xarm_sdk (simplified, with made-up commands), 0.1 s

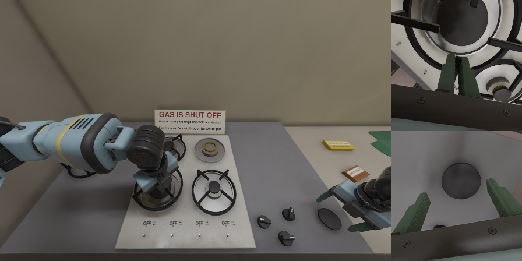R 301 -464 51, 1 0 -100, -88 -47 -1, 85. L 359 106 117, 0 -1 -100, 71 -70 1, 7. Base. Head 0 44. Camera 168 0 553, 73 0 -69, 0 -100 0
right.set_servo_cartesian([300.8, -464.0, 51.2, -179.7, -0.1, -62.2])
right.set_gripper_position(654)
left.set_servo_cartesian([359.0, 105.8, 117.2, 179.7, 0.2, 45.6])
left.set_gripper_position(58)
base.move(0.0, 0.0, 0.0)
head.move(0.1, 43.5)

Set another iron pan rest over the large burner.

right.set_servo_cartesian([296.6, -470.2, 50.4, -179.8, -0.1, -62.3])
left.set_servo_cartesian([358.8, 106.0, 118.1, 179.7, -0.1, 45.5])
left.set_gripper_position(0)
base.move(0.1, -0.1, 0.0)
